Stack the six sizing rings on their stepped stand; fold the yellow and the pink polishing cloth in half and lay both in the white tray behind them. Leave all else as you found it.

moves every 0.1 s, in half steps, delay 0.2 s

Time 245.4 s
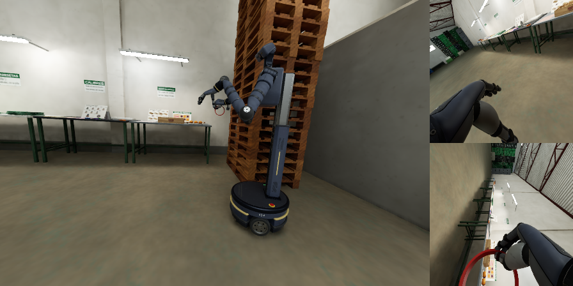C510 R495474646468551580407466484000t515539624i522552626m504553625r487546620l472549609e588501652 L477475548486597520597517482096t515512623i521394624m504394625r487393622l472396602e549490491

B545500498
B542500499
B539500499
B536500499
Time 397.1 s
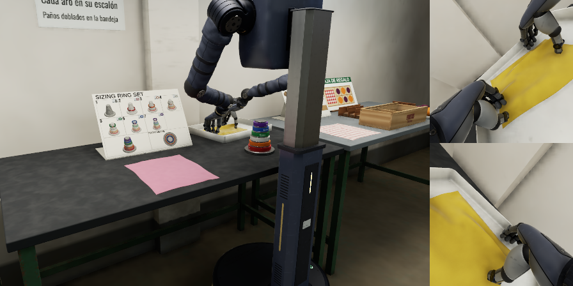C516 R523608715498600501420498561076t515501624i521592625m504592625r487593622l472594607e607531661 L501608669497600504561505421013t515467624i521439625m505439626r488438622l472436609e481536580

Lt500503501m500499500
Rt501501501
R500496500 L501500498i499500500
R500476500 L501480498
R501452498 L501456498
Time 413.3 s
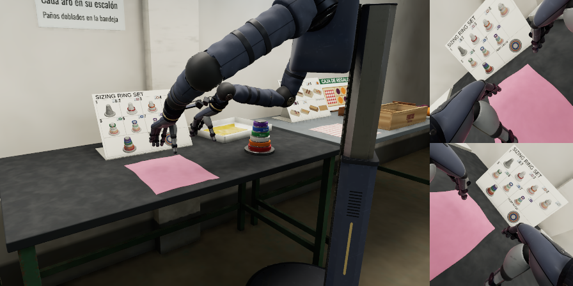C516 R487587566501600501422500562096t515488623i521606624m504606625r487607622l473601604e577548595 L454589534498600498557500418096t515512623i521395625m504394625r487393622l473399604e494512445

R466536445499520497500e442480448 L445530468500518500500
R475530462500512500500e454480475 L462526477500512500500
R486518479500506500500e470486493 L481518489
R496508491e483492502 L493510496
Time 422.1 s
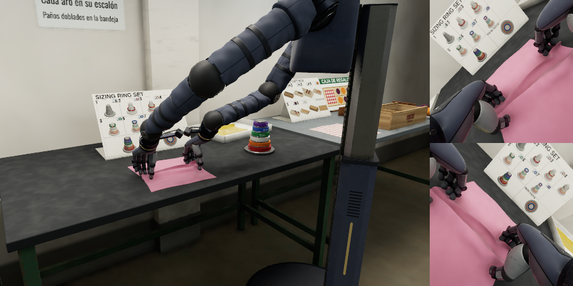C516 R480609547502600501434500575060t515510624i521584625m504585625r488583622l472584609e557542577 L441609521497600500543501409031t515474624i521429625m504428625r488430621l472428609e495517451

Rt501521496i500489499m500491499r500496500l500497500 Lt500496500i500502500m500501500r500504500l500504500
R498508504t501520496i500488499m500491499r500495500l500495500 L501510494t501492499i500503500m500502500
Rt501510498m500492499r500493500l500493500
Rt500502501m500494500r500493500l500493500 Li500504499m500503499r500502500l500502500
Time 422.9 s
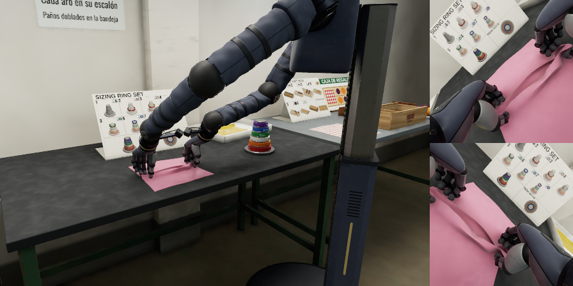C516 R480610547501600502434499575023t516535622i521575625m504571624r488570622l472572609e557542577 L441609521497600500542501409022t516468623i521429625m504430625r488435621l472433609e495517451

Rt500509497i500488498m500496499r500498500 Lt499509501
Rt500508498m500496499r500498500 L503510495i500503500
Rt500504499r500498500l500498500 Lt500505501i500503500m500501500
R504508497t500499501i499494499m500498500r500497500l500497500 Li500501500r500501500l500501500
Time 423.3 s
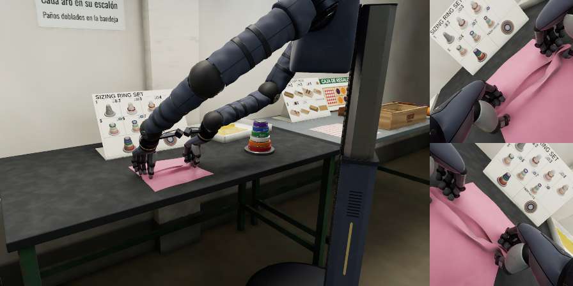C516 R479610548501600502434499575013t516540620i521570624m504567624r488567622l472569609e557542577 L441609522497600500543501410028t515474624i521430625m504431625r488431621l472429609e495517451

Rt500495502i499496500m500499500 Lt500496500i500502500r500505500l500504500
Rt500493503i500497501m500500501 Lt501492498i500504499m500502499
Rt499493502i500498500r500499500l500499500 Ll501504500
Rr500499500l500499500 Lt500495499i500504499
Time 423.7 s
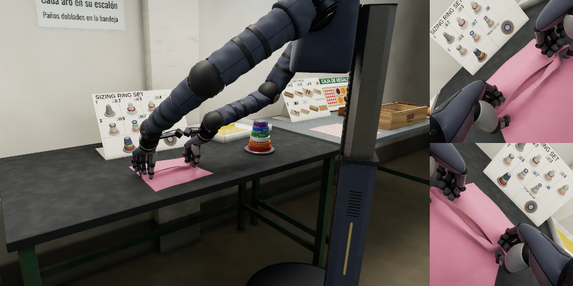C516 R479610547501600502434499575014t516538621i521569625m504566624r488564622l472566610e556542577 L441609522497600500543501410028t515474624i521430625m504431625r488434622l472431609e495517451

Rt499497501i500497500m500499500r500498500l500498500 Lt500500501m500502500
Rt500497501i500498500 Lt500500501
Rt500496501
Lt500501500i500503500r500501500l500501500
Lt500502500
Rt499494501i500499500m500502500r500503500l500503500 Lt500504501i500501500m500501500r500499500l500499500
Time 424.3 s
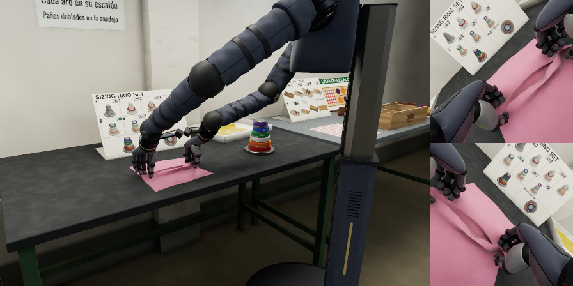C516 R479610547501600502434499575019t516533623i521569625m504565625r488562622l472564609e556542577 L441609522497600500543501410021t516467623i521431625m504432625r488436621l473434609e495517451

Rt499491501i500502500m500505500r500507500l500507500 Lt500507501i500499500m500498500r500495500l500494500
Rt499489501i500503500m500507500r500510500l500509500 Lt500509501i500498500m500497500r500492500l500492500
Rt500489501i500503500r500508500l500508500 Lt500509501m500497500r500493500l500493500
Rt500488502i500503501r500505500 Lt500509501
Rt500488502i500503501m500502501 Lt500508501i500499501m500498501
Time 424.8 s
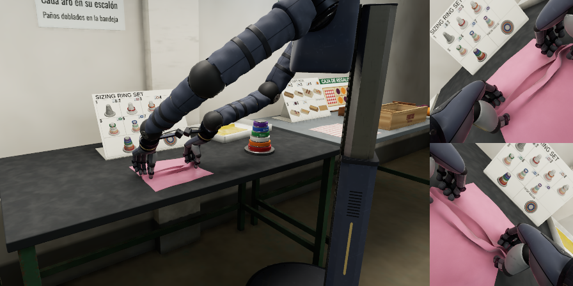C516 R479610547501600502434499575027t515529623i521570625m504571625r488571622l472572610e556542577 L441609521497600500543501410028t515473624i521429625m504430625r488430621l473428609e495517451

Rt500487502i500503501 Lt500508501
Rt500484501i500507500m500504500r500503500l500504500 Lt500510501i500496501m500496501r500498500l500497500
Rt500483501i500508500m500505500 L502508496t500509500m500495500
R503508499t500483500 Lt500508500i500495500l500498500
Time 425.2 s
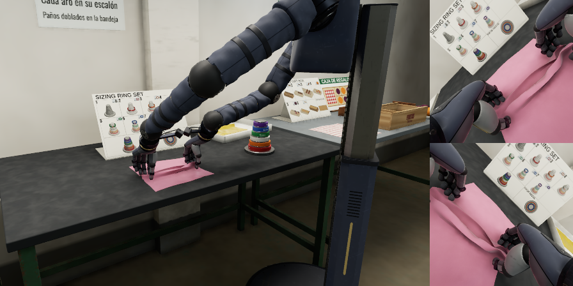C516 R480609547501600502434499575031t515525624i521571625m504572625r488573622l472574610e556542577 L441609521497600500543501410033t515478624i521429626m504429625r488428622l473426609e495517451

Rt500485501m500502501
Rt500483500i500504500m500502500r500504500l500503500 Lt500505500i500493500m500496500r500498500l500498500
Rm500502500
R503508499t501484500i500504500m500506500r500506500l500505500 L501506498t500507500i500490500m500494500r500496500l500496500
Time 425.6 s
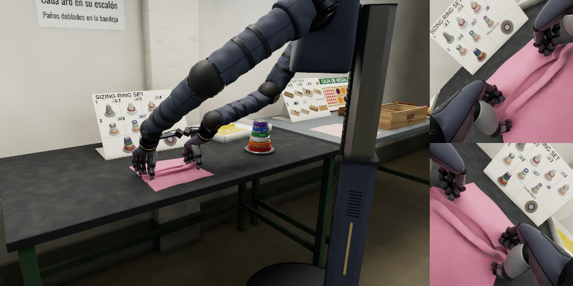C516 R479609547501600502434500575046t515516624i521578625m504576625r488576622l472578610e556542577 L441609521497600500542501409042t515483624i521428625m504425625r488426622l473424609e495517451

Ri500502500 Li500490500
Rt501485499i500504500m500508500r500506500l500505500 Lt500507500i500488500m501493500r500496500l500496500
Rm500507500r500504500l500504500 Li500490500r500497500
Rt501486498i500505500m500510500r500506500l501503500 Lt500507500i500490500m500493500r500496500l500496500
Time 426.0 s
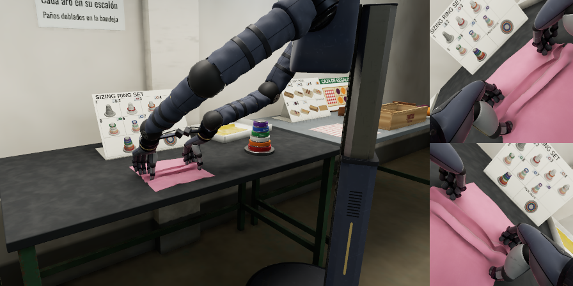C516 R479609547502600502434500575059t515508624i521582625m504581625r488582622l472583610e556542577 L441609521498600499542500409051t515487624i521422625m504421625r488422622l473420609e495517451

R502506501t500493499i500505500m500509500 Lr500497500
Rt500502500i500508500m500511500r500506500l500506499 Lt500508500i500494500m500494501r500496500l500496500
Rt499508501i500508500m500510500 Lr500497500
Rt499505501i501512500m501512500r500505500l499507498 L500506500t500509500i500502501m500494501r500496500
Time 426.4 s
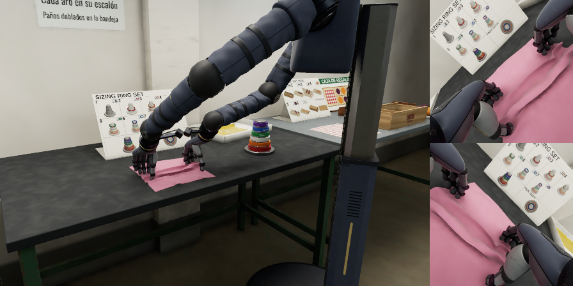C516 R480610547501600502434499575078t516494623i521586625m504589625r488588622l473588609e557542577 L441609521498600499542500409062t515490624i521411625m504415625r487418622l472415609e495517451

R500506504t500503501i501510499 L500508500i500504501r500497500l500498500
Rt500499501i501510499m501510500r500505500l500505498 Lt500507499i500502500m499492500r500496500
R500508504i500504500m500507500l500504498 Lm499492501r500497500l501499500
Rt499496501i499501501m500507500r500506500l500504498 Lt500506499i500499499m499490500r500496500l500497499
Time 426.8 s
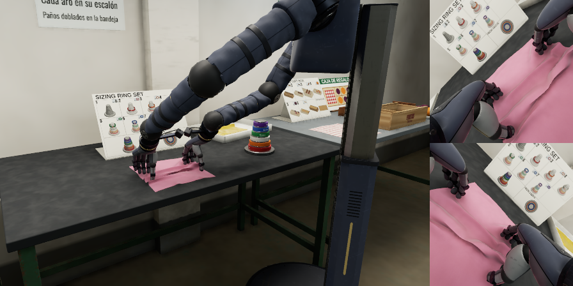C516 R480610547501600502434500575084t515499624i521598625m505598625r487593622l472594607e557542577 L441609521497600499543501409069t515496624i521411626m505414625r487414622l472412609e495517451

R501508503t499495500 L500506500i500499500r500497500l500496499
R501508503t500491498i500501500m499503500r500506500l500506497 L500506500t500501500i500497500m500488500r500496500l500495498
Rt500490497i500502500m499498500 Lt500498501r500497500l500496499
Rt500486496i500505499m499500501r500506500l499507497 Lt500499501i500495500m500487500r500496500l500497499
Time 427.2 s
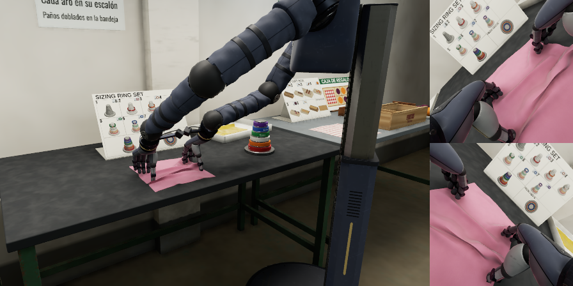C516 R480609547502600501434500575090t515498626i521600626m505606625r487599622l473596606e556542577 L441609521497600500542501409077t515502623i521410625m504410625r487410622l472408608e496517451

R502506501t500490497m500499501 Lt500499501r500497500
Ri500503499 Li500495500
R501506503t500501501m500498501 Li500499500
R501508503t500504502 L501504503t499499500i500501500m499496500
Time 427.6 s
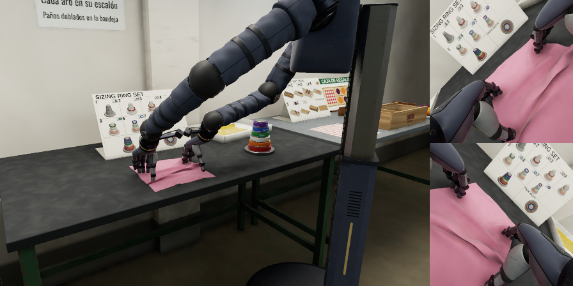C516 R480610547501600502434499575096t515484621i521605624m504607625r487606622l472603603e557542577 L441609520497600499543501410083t516501624i521405625m504401625r487406622l472405607e495517451

Rm499497501 Lm499497501r500502500l500502501
Lt500494501i500504501m500502501r500504500l500503501
Rt500503501 L499506502t500491501i500505501m500504501
hold
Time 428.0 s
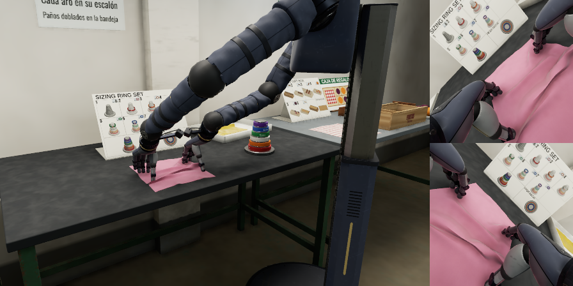C516 R480610547501600503434499575096t515487623i521605624m504607625r487606622l472604603e557542577 L441609521497600499543500410083t515501624i521405625m504401625r487406622l472406607e495517451

hold
R501490503t501502501r500501500l500501500e495496513 L500490500m500503500l500501500
R500472504t500505502i500496501m500494500r500497500l500498501e485490528 L499472502t500498500i500499500m500502500r500498500l500499500
R494454511496502498500t500512501i500488501m500489499r500489500l501492504e475480541 L492454511t500511499i500490499m500494500r500491500l500493497
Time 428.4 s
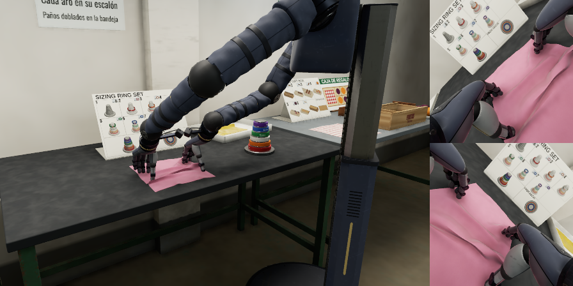C516 R480610547501600502434499575096t515487623i521605624m504606625r487606622l472604603e557542577 L441609521497600499542500409076t515497625i521409626m504403625r487409622l472408608e495517451

R489450521t500512501i500488501m500489500l501490505e476478544 L488452518498500499500t500518498i500486499m500489500r500488500l500489495
R479466543494500494500t500512500i500492499m500488500r500490499l500488504e482480541 L492468514t500516498i500490499r500490500
R468490562491500491500t500510500i500492499m500488500r500489499l500493502e486482538 L495490509i500494499r500493500
R463504569491500491500t500501500i500501500m501500500r500493500l500497501 L483504523496500498500t500503499r500495500l499495497
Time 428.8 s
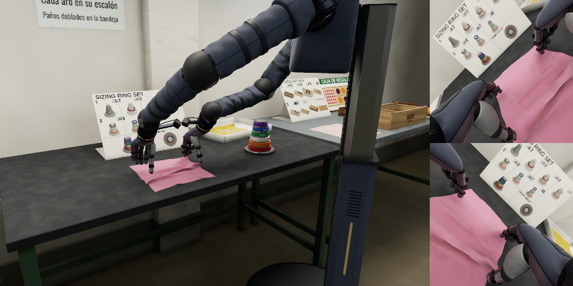C516 R478601550502600501435501576079t515500625i521593626m504594625r487596622l473594607e553539584 L439601523498600498542500409094t515507624i521398625m504397626r487400622l473402606e492512449

R464512562492500493500t500515500i500492501m500496500r500492500l500498500 L471514541
R477524542t500503500i500496500m500497500r500497500l500497500 L478526536496500498500i500499500
R491534520498500499500i500497500m500495500r500497500 L491536516
R499534502t500498500i500498500m500497500 L498532504
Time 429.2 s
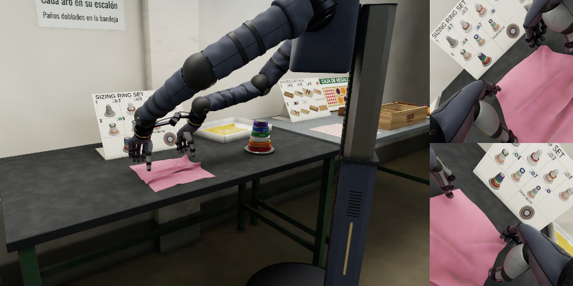C516 R471602563508600495435509575063t515510625i521588626m504588626r487586622l473588609e550535591 L435602528499600497542497409096t515512623i521395624m504394625r487393622l473399604e491513456

R502526496500500500500t500508500i500497500m500498500r500499500 L499526497
R501514498t501521497i500491499m500496499 L499516497
R500504500t500500499i500501500m500499500r500498500l500499500 L500506500
Rt500493500i501500500r500499500l500501500
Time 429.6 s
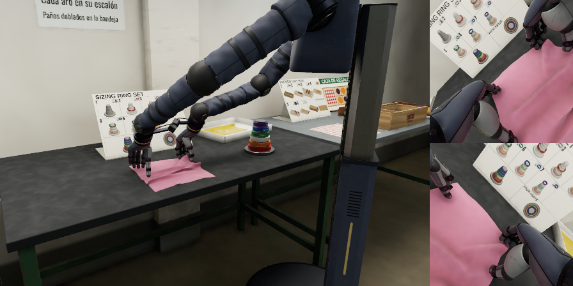C516 R471608564509599494435510575055t515514625i521584626m504583625r488584621l473586609e550535589 L435608529500600496543496410096t515512623i521395625m504394625r487393622l473399604e494517464

Rm500502500l500501500
Ri501502500m500501500r500501500l500501500
R500502500t500498500i500502500
R500504500i500503499 L500502500
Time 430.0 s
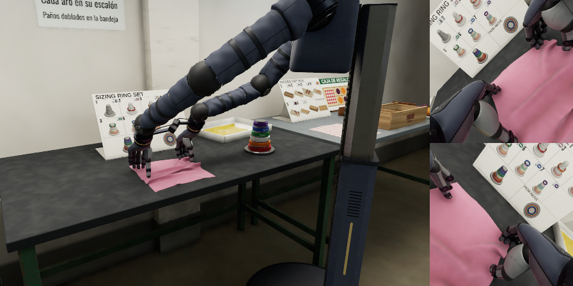C516 R471608564509599494435510575056t515512624i521582626m504583625r488583621l473586609e550535589 L435609529499600496543497410096t515512623i521395625m504394625r487393622l473399604e494518465

R500506500 L500504500
R500506500
Ri500503500
R500506500 Lm501500500
R498506504i500503501 L499504502
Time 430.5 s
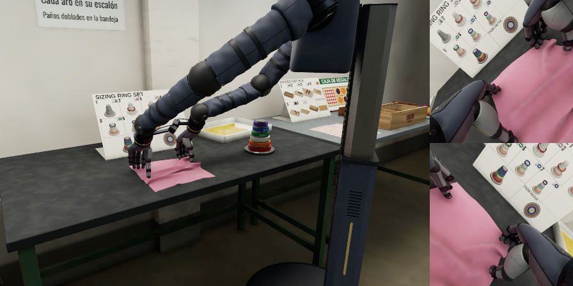C516 R471609564508599494435510575057t515511624i521583625m504583625r487584621l473586609e550535589 L435609529499600496543497410096t515512623i521395625m503393625r487393622l472399604e494518465

R494506511 L496504507
R490508518m500501501 L494504511
R489508521 L491504513
R487508525i501508501m500503501 L490506515
R487508525i501509500 L491506516m500495500
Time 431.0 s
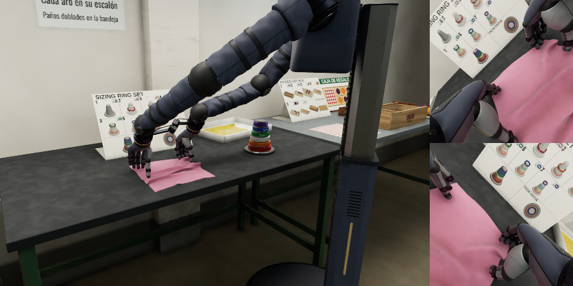C516 R470609565508600494435510575055t515511624i521579625m504581625r487584621l473586609e549535589 L434609530499600496543497410096t515512623i521395625m504396625r487393622l472399604e494519467

R487510525i501510500m500504501 L491506516m499493500
R487510525m500505501 L489506517m499491500
R486510526i501511500 L489506517m499490499
R485510528i501511500 L489506517m499489499
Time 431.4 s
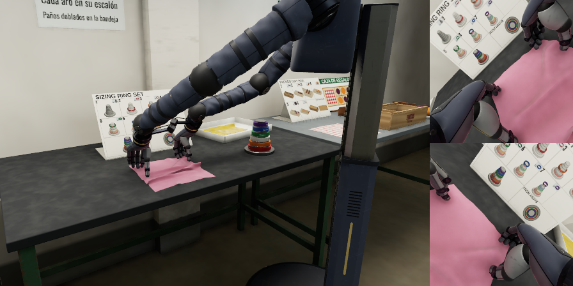C516 R467609569508600494435510575054t515511624i521579625m504581625r487584621l473586609e548534590 L433609532499600497543498410096t515512623i521395625m505399626r487393622l472398604e495519473

R486508529i501512500m500507501 L490506515m499489499
R487508527 L491506516m499490499
R487510527i500510500m500506500 L491506516
R487510525 L491504516
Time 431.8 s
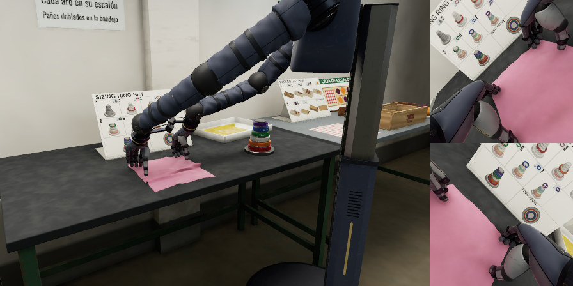C516 R465609572508600494434509575057t515511624i521582625m504582625r487584621l473586609e547533590 L431609535499600497543498410096t515512623i521395625m505395626r487393622l472398604e495519477

R489510524m500505500 L491504516
Lm499495499
Ri500510499 Lm499496499
Lm499498499
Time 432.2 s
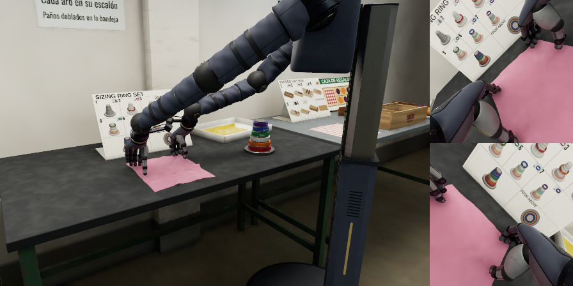C516 R463609576508600494434509575059t515511624i521583626m504585625r487584621l473586609e545532591 L429609537499600497543498410096t515512623i521395625m504390625r487393622l472398604e497518487

Rm499502501 Lm500499499
R500508509m499501501 Lm500501500
hold
Ri501505500m499501501 Lm500502500
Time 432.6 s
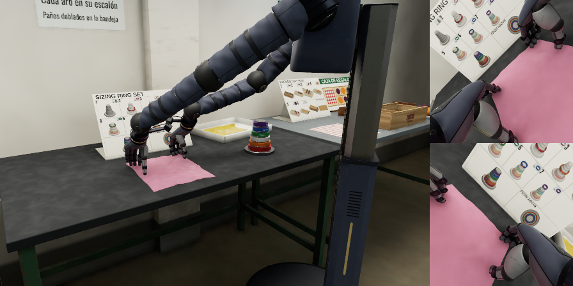C516 R462609576508600494434509575060t515511624i521585625m504586625r487584621l473586609e545532591 L429609538499600497542497410096t515512623i521395625m503389624r487393622l472398603e497518487

Ri501504500m499501501 Lm500502500
Ri501503500 Lm500503501
hold
Ri501502500 Lm500504501
Ri501501500m499501500 Lm500505501
hold
Ri501500501 Lm500505501
Lm500506501
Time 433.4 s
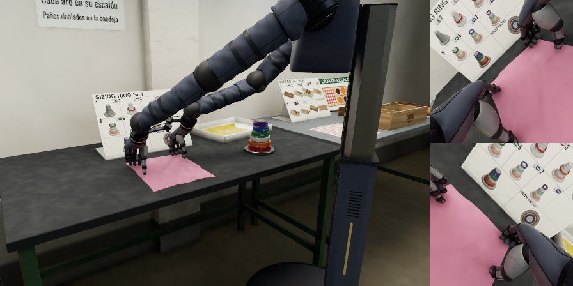C516 R462609577508600494434509575059t515511624i521586625m504584625r487584621l473586609e545532591 L429609538499600496542497410096t515512623i521396625m504391625r487393622l472397603e496518487

Ri500500501m499501501 Lm500506501
Lm500506501
Ri500499500 Lm500506502
R503504504 L498498499
R504490502 L498480499
R506476494m499500500 L505468491500500500500t500489502i500506501m500508501r500506500l500505503
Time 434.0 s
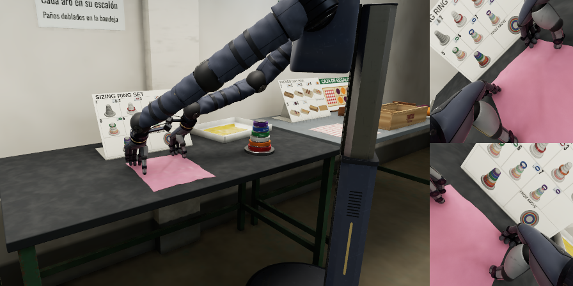C516 R462608577508600495435509575059t515511624i521585626m504584626r487584621l473586609e545532591 L429609538499600496542497410096t515512623i521396625m504393625r487393622l472397603e496518487

R515472472502500501500m500499499 L523472469504500502500t500483502i500512501m500510499r500512500l500510505
R529480454505500503500i499499499m501499499 L539484453505500503500t500484501m500509499l500510505
R539492441509500505500 L537494457506500501500t500489500i500506499m500510499r500511500l500511504
R539500437508500507500 L526500473506500501500t500496500i500506499m500511500r500511500l500505502
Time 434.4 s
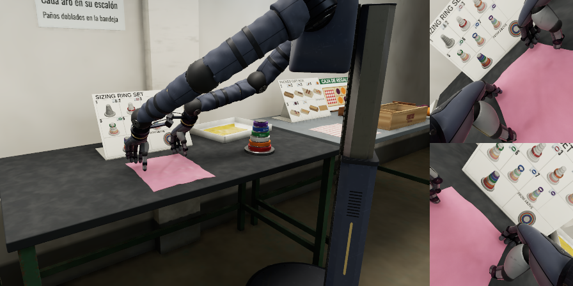C516 R464604574508600495435509575058t515511624i522584626m503584625r487584621l473586609e547532593 L432604534498600497542498409081t515500625i521405627m504404626r487402622l472404607e493517471

R537506436506500506500 L514502487t500497500i500500499m500500499r500506500l500502501
R535506444507500504500e511514476 L505502496t500487499i500504500m500501500r500504500l500501500
R528504456505500503500e506508481 Lt500496500i500503500m500503500r500504500l501504500
R518502471 Li500505500m500505500
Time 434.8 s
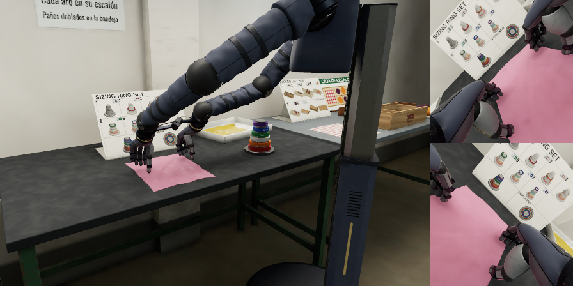C516 R472604560504600501435502576058t515511624i521583625m504583625r487584621l473586609e551537588 L436604528497600500543501410067t515493625i521410625m504412625r487412622l472410609e494516457

R509502484 Li500504500m500505500
R504500493500500500500 Lt500494500i500503500m500501500
Lt500501500i500501500m500501500
L500500500i500501500
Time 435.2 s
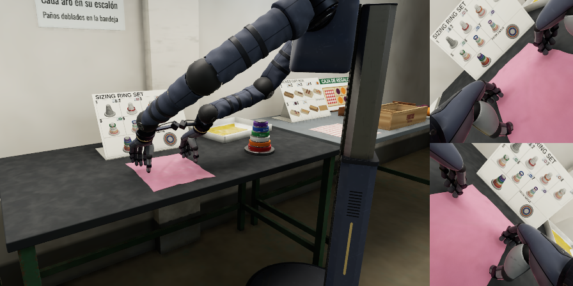C516 R476605555502600503435499576058t515511624i521583625m504583625r487584621l473586609e552538585 L436604528497600500543501410057t515488625i521416625m504416625r487416622l473415609e494516457

hold
hold
R503510499 L504510497
R504520497 L505522496
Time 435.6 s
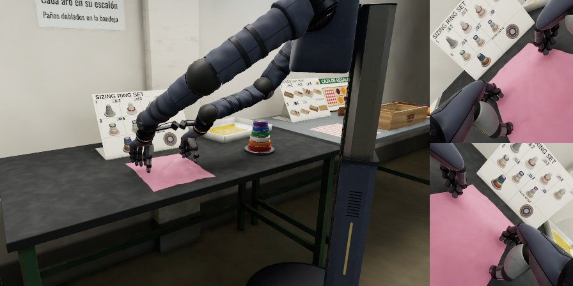C516 R476605555502600503435499576058t515511624i521583625m504583625r487584621l473586609e552538585 L436604528497600500542501409058t515489625i521416625m504416625r487416622l473415609e494516457

R505520496 L504524497
R502516496 L501516498
R501510498 L502512496
R500506500 L501506498
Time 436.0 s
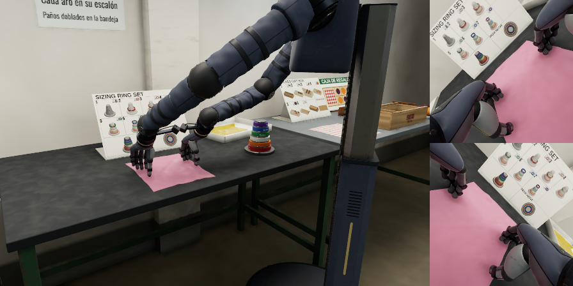C516 R476608554502600503435499576058t515511624i521583625m504583625r487584621l473586609e553539584 L437608528497600500542501409058t515489625i521416625m504416625r487416622l473415609e495518458

hold
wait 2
R501502498 L500502500
R501504498 L500504500
R500506500 L500506500
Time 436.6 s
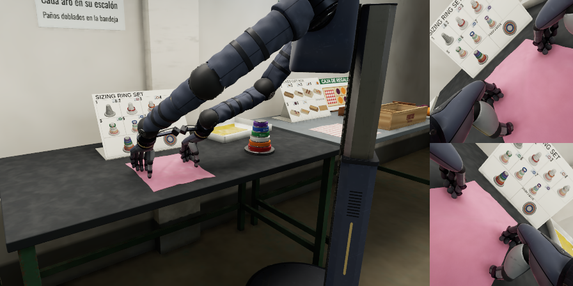C516 R476609554502600503435499576058t515511624i521583625m504583625r487584621l473586609e553539583 L437609527497600500542501409058t515489625i521416625m504416625r487416622l473415609e496519459

Rt500499500
Rt500503500i500498500m500499500r500494500l500493500 Lt500496500i500502500m500501500r500505500l500505500
R500508500t501510499i500494500m500497500 L501508498t501486499i500507500m500504500
Rt501517499i500491500m500496500r500494500 Lt501477497i500512499m500506499
